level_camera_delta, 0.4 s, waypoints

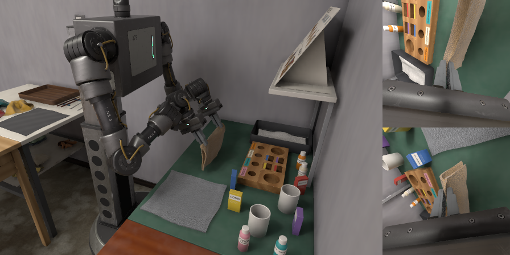R 58 527 896, 52 84 -17, -75 54 38, 5. L 141 530 1067, 52 83 -22, -75 56 36, 4. Base. Camera 668, 1 45 89, 100 -1 0

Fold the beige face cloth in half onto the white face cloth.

R500490500499500497501 L502490500499500497496 B500500500
